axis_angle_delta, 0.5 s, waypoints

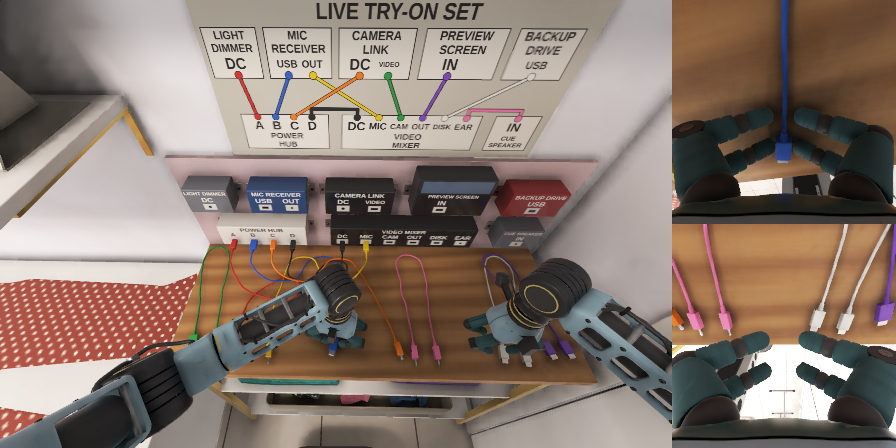R 335 -315 76, -1 0 -100, -1 -100 0, 24, tips 19 -20 109, 19 21 109, -19 20 109, -19 -21 109. L 378 -2 -8, -1 0 -100, -22 -97 0, 17, tips 19 16 108, 19 -17 108, -19 -17 109, -19 17 109. Base. Head 0 49. Camera 130 -2 671, 66 0 -75, 0 -100 0

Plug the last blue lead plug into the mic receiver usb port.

right position: 0.0 0.0 0.0; gripper: 2.5; thumb: 0.0 0.0 0.0; index: 0.0 0.0 0.0; middle: 0.0 0.0 0.0; ring: 0.0 0.0 0.0
left position: 0.0 0.2 -0.1; rotation: 0.69 0.68 0.24 0.4; gripper: 0.2; thumb: 0.0 -0.8 0.1; index: 0.0 0.8 0.1; middle: 0.0 0.0 0.0; ring: 0.0 0.0 0.0
